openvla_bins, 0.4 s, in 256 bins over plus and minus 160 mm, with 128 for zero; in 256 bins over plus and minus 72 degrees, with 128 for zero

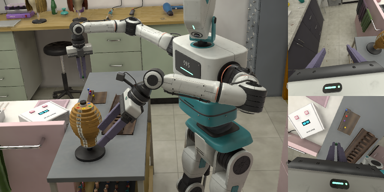R -326 -109 2031, 5 89 45, 96 -17 23, 10. L -138 127 1259, -66 70 27, -9 -44 90, 91. Base. Camera 994, -6 -89 -45

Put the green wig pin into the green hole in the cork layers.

136 98 61 126 103 115 0 128 128 128 128 128 128 181 128 128 128
